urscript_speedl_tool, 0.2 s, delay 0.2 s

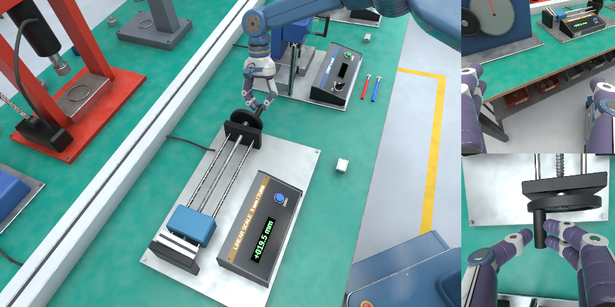R 28 654 649, -2 92 -38, -90 16 42, 13, tips 0 -15 145, 12 14 147, -12 16 147. L 170 550 -350, -58 40 71, 79 8 60, 126, tips 0 75 145, 12 -74 147, -12 -74 147. Camera 772, -8 81 58, 100 9 0

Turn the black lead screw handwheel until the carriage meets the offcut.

speedl(in_tool([-0.035, 0.005, 0.086, 0.03, 0.01, 0.05]), a=5) # right
rq_move(232) # right
set_thumb([0.000, 0.000, 0.000]) # right
set_index([0.000, 0.000, 0.000]) # right
set_middle([0.000, -0.007, -0.001]) # right
speedl(in_tool([0.000, 0.000, 0.000, 0.00, 0.00, 0.00]), a=5) # left
rq_move(0) # left
set_thumb([0.000, 0.000, 0.000]) # left
set_index([0.000, 0.000, 0.000]) # left
set_middle([0.000, 0.000, 0.000]) # left
